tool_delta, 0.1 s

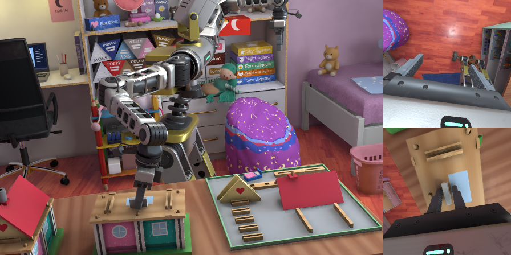R -188 656 1135, -28 96 -1, -2 0 100, 25. L 383 457 2157, 0 100 0, -24 0 -97, 110. Base. Camera 1608, -2 36 93, 100 6 0

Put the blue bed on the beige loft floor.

R503499491 L500500500 B500500500
